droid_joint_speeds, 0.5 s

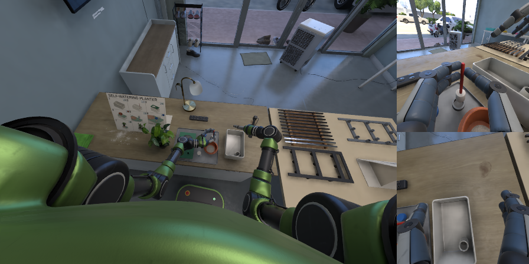R joints 10 1 100 47 -79 66, 589 -220 181, 58 0 -82, 0 -100 0, 126, tips 0 -78 144, 12 77 146, -12 76 145. L joints -7 1 62 95 -69 -22, 548 -8 120, 80 -58 -12, -59 -81 0, 3, tips 0 10 145, 12 -10 147, -12 -10 147. Torso joints 719. Base. Head 11 62. Camera 96 12 955, 46 9 -88, 19 -98 0

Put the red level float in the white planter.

[0.00, 0.00, 0.00, 0.00, 0.00, 0.00, 0.00, 0.000, 0.000, 0.000, 0.000, 0.000, 0.000, 0.000, 0.000, 0.000, -0.24, -0.17, 0.42, -0.02, 0.26, 0.26, 1.00, 0.000, 0.000, 0.000, 0.000, 0.000, 0.000, 0.000, 0.000, 0.000, 0.000, 0.000, 0.000, 0.000, 0.00, 0.00]
